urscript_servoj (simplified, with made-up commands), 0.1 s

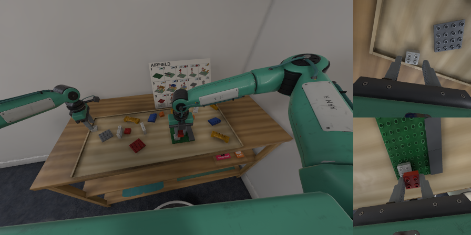R joints 101 25 -111 111 -86 71 -99, 497 -57 73, -1 -1 -100, 4 -100 1, 30. L joints 93 61 -105 89 92 -78 -45, 612 442 54, -1 0 -100, -95 -30 1, 45. Torso joints 541. Base. Camera 136 -5 572, 68 -6 -73, -9 -100 0
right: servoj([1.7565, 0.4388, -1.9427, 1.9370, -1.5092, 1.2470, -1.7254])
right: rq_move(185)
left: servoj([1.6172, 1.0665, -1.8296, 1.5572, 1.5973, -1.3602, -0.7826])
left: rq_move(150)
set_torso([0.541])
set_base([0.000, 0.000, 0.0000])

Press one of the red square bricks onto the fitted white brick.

right: servoj([1.7371, 0.4005, -1.9357, 1.8903, -1.5170, 1.2401, -1.7585])
right: rq_move(209)
left: servoj([1.6181, 1.0674, -1.8293, 1.5597, 1.5968, -1.3609, -0.7808])
set_base([0.000, 0.000, 0.0003])
